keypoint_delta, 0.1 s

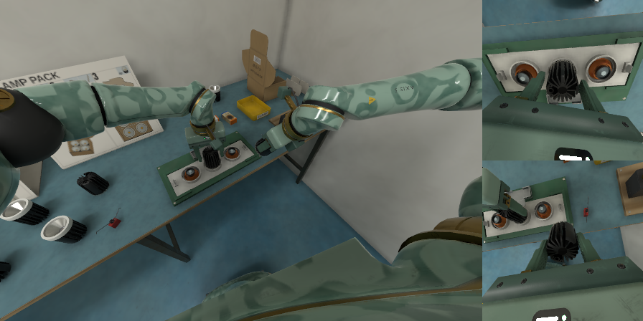R 85 351 337, -30 86 42, 81 0 59, 54. L -106 431 358, 0 100 0, -96 0 -29, 66. Base. Camera 499, 0 79 61, 100 0 0

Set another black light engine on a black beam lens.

R500500500511499507489499492 L500501500520500466480500533 B500500500
